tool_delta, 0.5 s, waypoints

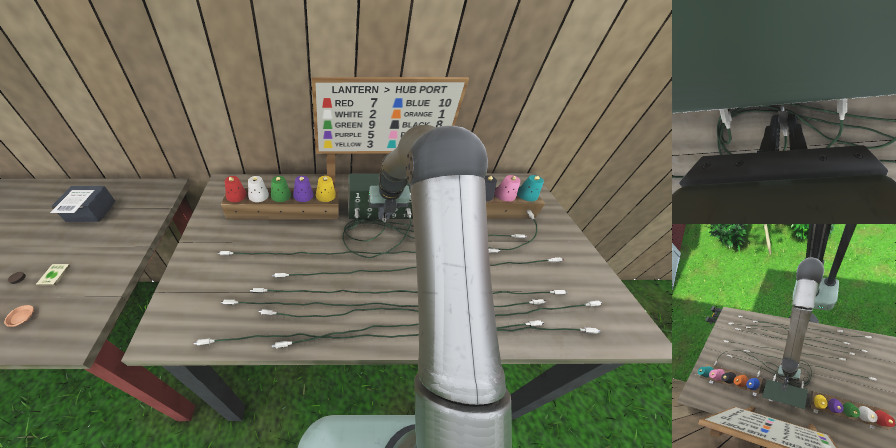R 153 647 671, 0 97 23, 100 0 1, 12. Base. Head 0 46. Camera 704, 0 72 70, 100 0 0

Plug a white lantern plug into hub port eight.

R516500504500500500488 B500500500 E499500
